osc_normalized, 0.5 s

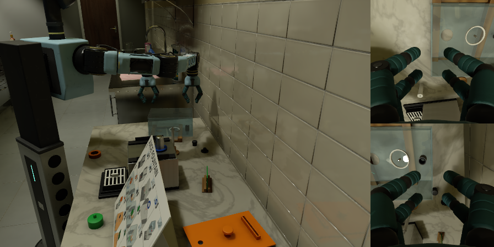R 594 -303 967, 0 0 -100, 62 -79 0, 30, tips 19 -23 131, 19 23 131, -19 23 131, -19 -23 131. L 449 -116 967, 0 0 -100, 62 -79 0, 30, tips 19 23 131, 19 -23 131, -19 -23 131, -19 23 131. Base. Camera -579 -1184 1423, 73 58 -38, 62 -79 -1

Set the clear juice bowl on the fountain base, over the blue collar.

[-0.005, -0.011, -0.393, 0.000, 0.000, 0.000, 0.47, 0.000, 0.000, 0.000, 0.000, 0.000, 0.000, 0.000, 0.000, 0.000, 0.000, 0.000, 0.000, -0.011, -0.006, -0.389, 0.000, 0.000, 0.000, 0.46, 0.000, 0.000, 0.000, 0.000, 0.000, 0.000, 0.000, 0.000, 0.000, 0.000, 0.000, 0.000, 0.000, 0.000, 0.000]
